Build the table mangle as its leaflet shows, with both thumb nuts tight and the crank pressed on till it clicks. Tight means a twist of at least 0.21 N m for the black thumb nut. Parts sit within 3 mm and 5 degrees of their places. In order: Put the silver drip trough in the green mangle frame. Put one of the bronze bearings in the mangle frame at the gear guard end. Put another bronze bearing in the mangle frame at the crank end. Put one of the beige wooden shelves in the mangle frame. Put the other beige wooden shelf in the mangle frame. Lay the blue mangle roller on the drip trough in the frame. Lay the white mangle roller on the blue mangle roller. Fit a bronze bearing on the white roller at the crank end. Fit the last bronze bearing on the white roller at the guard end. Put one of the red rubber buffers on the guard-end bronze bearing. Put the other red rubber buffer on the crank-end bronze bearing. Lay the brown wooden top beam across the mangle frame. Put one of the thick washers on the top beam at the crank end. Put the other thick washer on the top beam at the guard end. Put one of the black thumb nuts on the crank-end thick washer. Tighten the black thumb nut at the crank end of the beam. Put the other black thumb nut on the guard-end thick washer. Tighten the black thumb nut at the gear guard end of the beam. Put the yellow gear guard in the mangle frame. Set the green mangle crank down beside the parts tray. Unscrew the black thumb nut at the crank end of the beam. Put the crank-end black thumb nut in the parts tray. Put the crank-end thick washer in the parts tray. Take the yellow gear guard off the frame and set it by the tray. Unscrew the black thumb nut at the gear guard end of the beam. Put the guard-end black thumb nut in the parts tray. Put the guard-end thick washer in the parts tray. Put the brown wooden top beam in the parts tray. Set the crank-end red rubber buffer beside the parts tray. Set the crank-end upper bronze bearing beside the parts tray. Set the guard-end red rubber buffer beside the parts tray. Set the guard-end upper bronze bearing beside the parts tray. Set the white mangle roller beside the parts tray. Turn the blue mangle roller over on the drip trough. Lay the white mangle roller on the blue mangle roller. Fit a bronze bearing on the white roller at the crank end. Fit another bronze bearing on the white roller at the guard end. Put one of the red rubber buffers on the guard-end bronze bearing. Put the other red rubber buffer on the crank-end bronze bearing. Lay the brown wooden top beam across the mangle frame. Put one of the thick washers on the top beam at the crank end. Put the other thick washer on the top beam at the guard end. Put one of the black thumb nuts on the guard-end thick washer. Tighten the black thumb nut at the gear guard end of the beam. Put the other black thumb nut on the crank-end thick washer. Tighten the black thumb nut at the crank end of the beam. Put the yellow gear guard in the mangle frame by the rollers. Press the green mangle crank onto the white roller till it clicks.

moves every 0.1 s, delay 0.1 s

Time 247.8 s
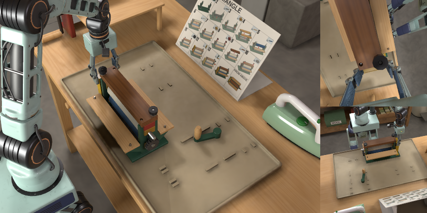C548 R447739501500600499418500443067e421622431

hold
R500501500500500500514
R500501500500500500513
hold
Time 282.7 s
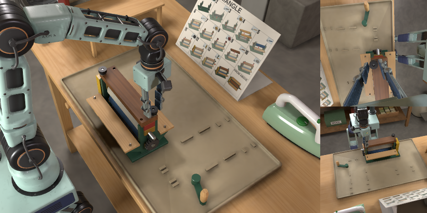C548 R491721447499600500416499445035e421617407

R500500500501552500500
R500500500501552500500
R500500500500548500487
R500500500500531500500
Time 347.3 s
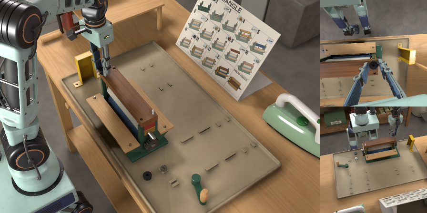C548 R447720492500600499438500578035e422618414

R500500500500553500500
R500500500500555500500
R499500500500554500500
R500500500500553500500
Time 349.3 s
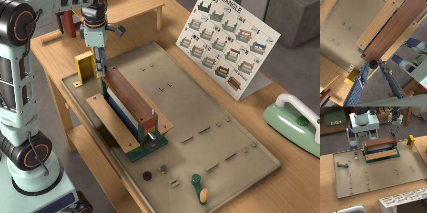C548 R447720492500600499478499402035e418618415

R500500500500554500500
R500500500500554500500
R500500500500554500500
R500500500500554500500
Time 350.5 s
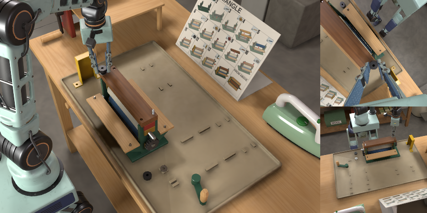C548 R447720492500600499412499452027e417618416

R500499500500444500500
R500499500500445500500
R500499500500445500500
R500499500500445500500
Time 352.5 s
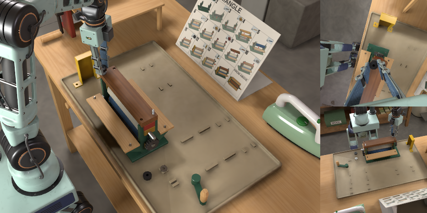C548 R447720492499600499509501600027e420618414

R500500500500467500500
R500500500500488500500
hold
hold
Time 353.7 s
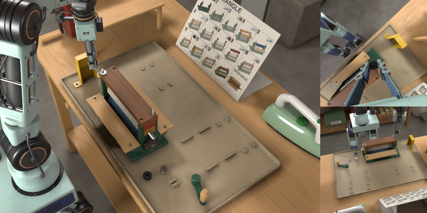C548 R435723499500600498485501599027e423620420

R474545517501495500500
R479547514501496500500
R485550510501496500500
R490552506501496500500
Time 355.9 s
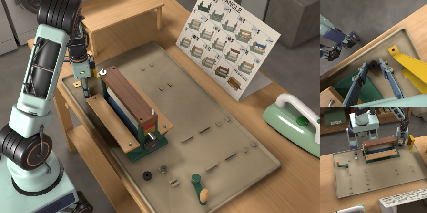C548 R425769506500600499472501596041e437635447

R500485500
R500471500500505500500
R500458499500512500500
R500450499500516500495
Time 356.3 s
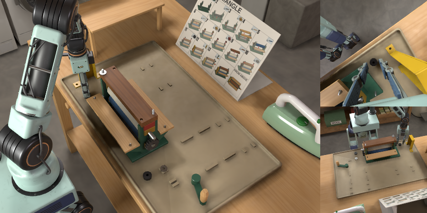C548 R425757506500600500480500598041e434630440

R500447499500517500500
R503446498500518500500
R508447495499519500500
R516452489499519500500
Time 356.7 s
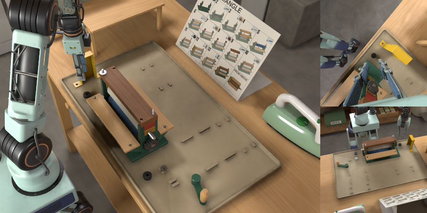C548 R427732505501600500511500599036e426622428

R526458483499519501500
R532467479499518501500
R535475478500516500500
R531483480500513500500
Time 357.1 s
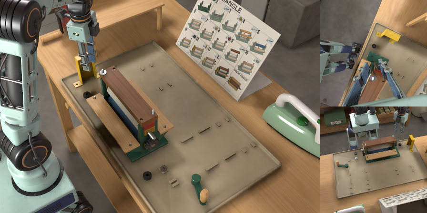C548 R441718496500600500535500594036e420618417

R523488484499510500500
R516494489499507500500
R510498494
R505501497499501499500
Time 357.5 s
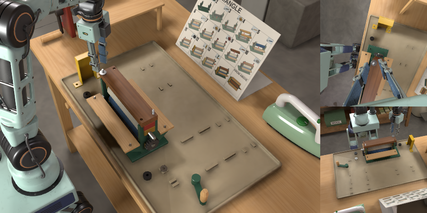C548 R447716492499600500543500590036e418618413

hold
R500501500
hold
hold
R501507500
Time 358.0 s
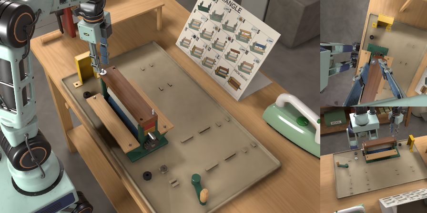C548 R447716492500600499543501590036e418618414

R502514500
R501516500
R500514500
R500509500
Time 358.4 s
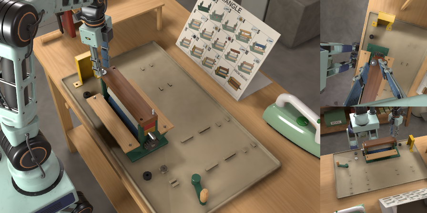C548 R447722492500600499543501590036e420618415

R501506500
R500504500
R500504500500500501500
hold
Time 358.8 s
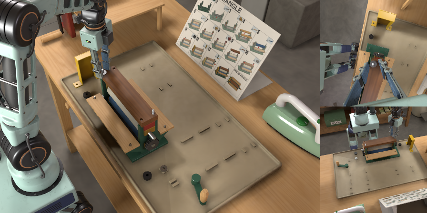C548 R447723492500600500543500590036e421618415

R500504499499500500464
R500504499499500500500
hold
hold
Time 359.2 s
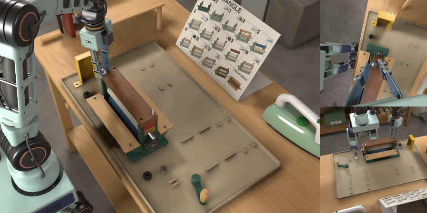C548 R447723492500600500543500590023e420618415

hold
hold
R500501500
R500497500
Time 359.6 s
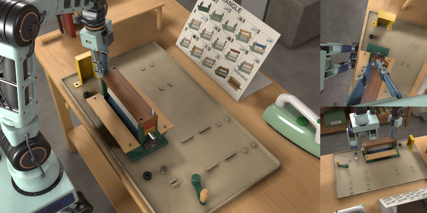C548 R447723492500600500543500590023e420618415

R500492500
R500487500
R502482498
R505474494500502500500
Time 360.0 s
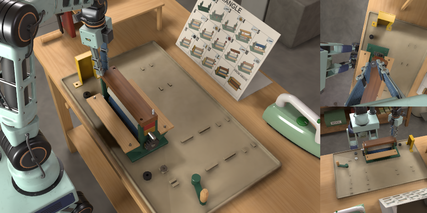C548 R448718491500600500543500590023e419618414

R511472485500504500500
R519475474500505500500
R527484466500505501500
R530497461499505501500
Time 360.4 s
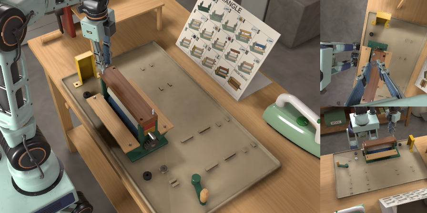C548 R455708481500600500549500587023e412616407

R532505458499505500500
R532508458499505499500
R532508458499506499500
R533508458499506500500
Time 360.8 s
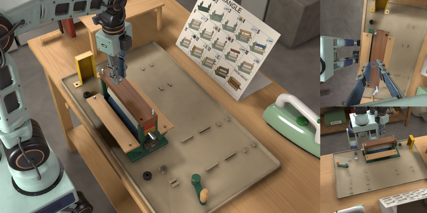C548 R469710463499600500556500583023e409616404

R533508458499505500500
R532508458499505499500
R532508458500506499500
R532508458500506499500
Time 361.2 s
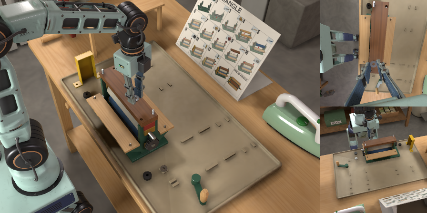C548 R483714445499600500563500578023e411616403

R532508458499505500500
R532508458499505499500
R532510459499506499500
R531512459499506499500
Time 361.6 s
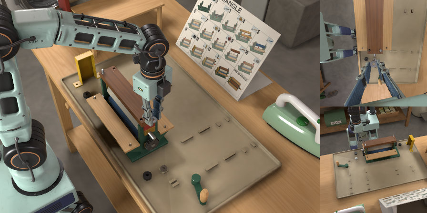C548 R497718427499600500569500573023e418617403

R529519462500505500500
R524530469500505500500
R518541477499506499500
R511548487499506499500
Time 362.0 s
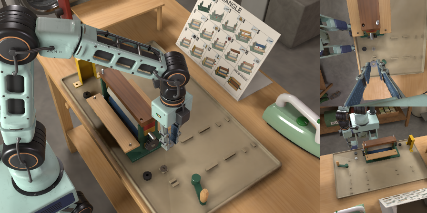C548 R507728414498600501574501568023e431619403

R505552495500505499500
R501553499500505499500
R499551500500505499500
R500546501500505499500e528512501
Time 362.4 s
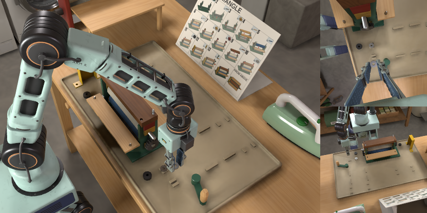C548 R509750411498600500579501562023e444624405

R500539501500504499500
R499530501500503499500
R499520501
R500512500500501500500
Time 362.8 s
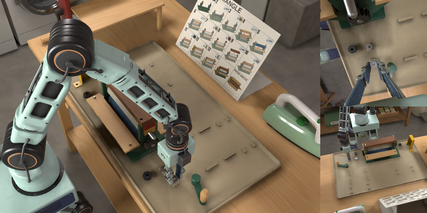C548 R509766412499600500582501557023e453628405

R500507500
hold
R500502500
hold
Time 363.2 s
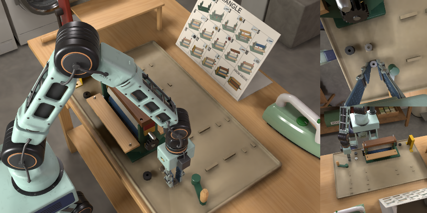C548 R509768412499600500582501557023e455629405

hold
R500500500
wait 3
R500500500500500500514
R500500500500500500513
hold
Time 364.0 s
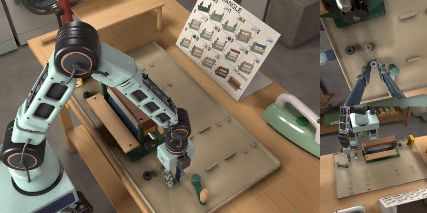C548 R509768412499600500582501557035e454629405

hold
R500497500
R500489500
R500477500
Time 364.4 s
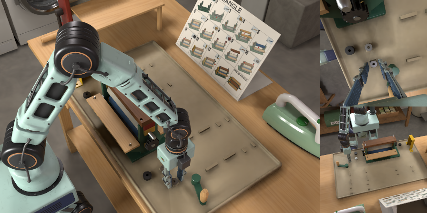C548 R509766412499600500582501557036e453628405

R500463500
R499454500500500500540
R499449500
R498447503
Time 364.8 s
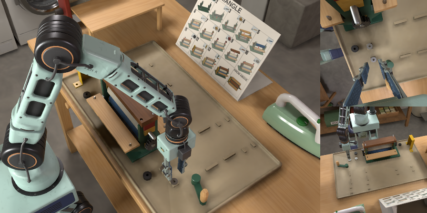C548 R508750412500600500582500557039e440622404

R495449508
R490453515
R484460525
R478469534
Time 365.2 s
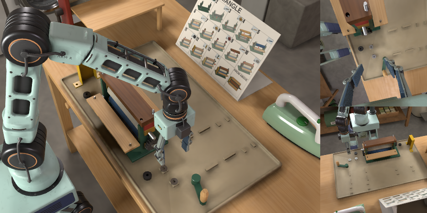C548 R504727418500600500582500557076e427618403

R473479539
R471485542
R471488542
R471488543
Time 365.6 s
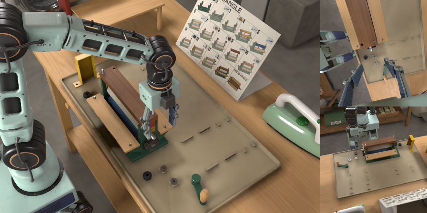C548 R492719435500600499582500557076e417616404

R471488543
R471488543
R471489544
R472491541
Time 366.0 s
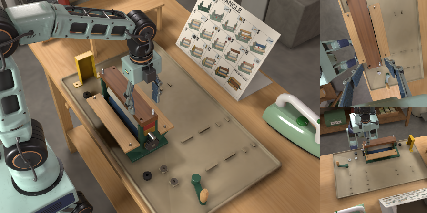C548 R481714452500600499582500557076e413616404

R474496538
R479503531
R487511520
R493515511
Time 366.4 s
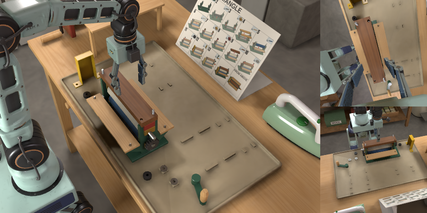C548 R471715467500600499582501557076e414616407

R497512504
R499507501
R500503500
R501502500
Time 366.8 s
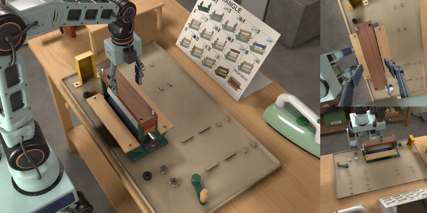C548 R470718468499600500582501557076e415616407

hold
hold
hold
R500507499
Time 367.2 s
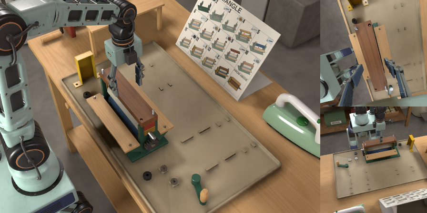C548 R470719468499600500582501557076e416617407

R500515499
R500518499
R500516500
R500512500
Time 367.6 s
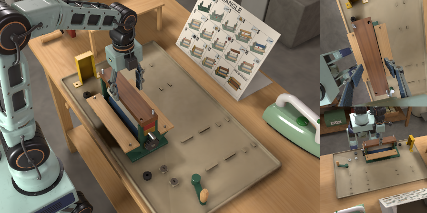C548 R470726468499600499582501557076e418617409

R501507500
R500503500
R500502500
hold
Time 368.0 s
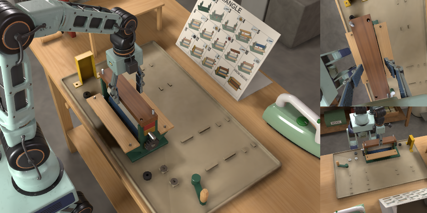C548 R470728468499600500582501557076e419617409

hold
R500500500499500499460
R500500500499500499460
R499500500500500500460
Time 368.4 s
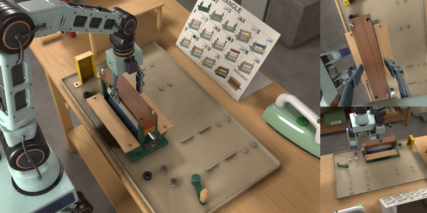C548 R470728468500600499582501557060e419617410

R500500500500500500460
R500500500500500500490
R500500500500500500490
R500499500500500500490
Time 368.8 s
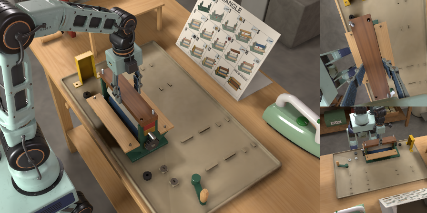C548 R470728468500600499582501557059e419617409

R500495500
R500490500
R500485500
R500483500
R500483500
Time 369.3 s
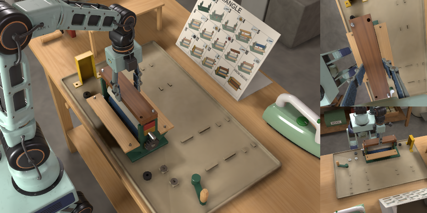C548 R470723468500600499582500557059e417617408

R501483500
R502481501
R505480503
R517481511
